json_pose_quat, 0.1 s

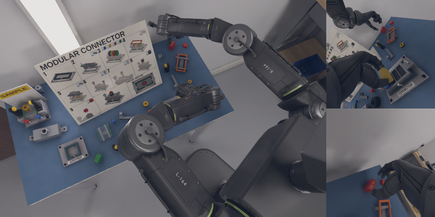R 670 -310 916, 0 1 -100, 11 -99 -1, 41, tips 13 12 104, 20 66 105, 5 66 105, -8 34 56, -18 33 51. L 427 -99 941, 8 18 -98, -92 38 0, 29, tips 13 -18 104, 20 -59 105, 5 -60 105, -9 -35 48, -18 -34 43. Base. Camera 282 230 1711, 21 -28 -94, -73 -68 4
{"right": {"position": [0.670, -0.310, 0.916], "rotation": [0.003, -0.998, -0.055, 0.000], "gripper": 0.041, "thumb": [0.013, 0.012, 0.104], "index": [0.020, 0.066, 0.105], "middle": [0.005, 0.066, 0.105], "ring": [-0.008, 0.034, 0.056], "little": [-0.018, 0.033, 0.051]}, "left": {"position": [0.427, -0.099, 0.941], "rotation": [0.081, -0.552, 0.828, 0.052], "gripper": 0.029, "thumb": [0.013, -0.018, 0.104], "index": [0.020, -0.059, 0.105], "middle": [0.005, -0.060, 0.105], "ring": [-0.009, -0.035, 0.048], "little": [-0.018, -0.034, 0.043]}, "base": [0.000, 0.000, 0.000]}

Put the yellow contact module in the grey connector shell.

{"right": {"index": [0.020, 0.067, 0.105], "ring": [-0.008, 0.035, 0.055]}, "left": {"position": [0.428, -0.095, 0.925], "rotation": [0.083, -0.554, 0.827, 0.056], "gripper": 0.014, "thumb": [0.014, -0.035, 0.100], "index": [0.019, -0.050, 0.103], "middle": [0.005, -0.051, 0.102], "ring": [-0.009, -0.035, 0.047], "little": [-0.018, -0.035, 0.042]}}
